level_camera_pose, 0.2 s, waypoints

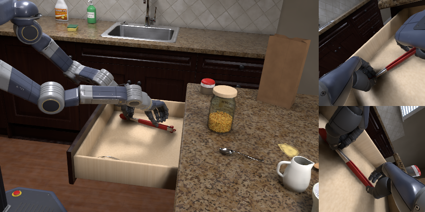R 33 684 1253, 39 92 5, 31 -18 93, 17, tips 16 31 125, 21 63 126, 4 62 126, -12 59 120, -27 58 109. L -102 698 1320, 16 98 -11, -49 -2 -87, 3, tips 17 -39 122, 22 -57 125, 5 -56 125, -12 -62 120, -28 -89 109. Camera 723, 3 44 90, 100 -6 0
R508671563539592505531482593017t500500500i500500500m500500500r500500500l500500500 L474675580516598489451498413003t500500500i500500500m500500500r500500500l500500500

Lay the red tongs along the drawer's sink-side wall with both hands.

R506662557538592505530482594043t500486500i500516499m500515499r500513501l500519500 L474675580515598488450498413000t499487495i498510496m500503499l501499500
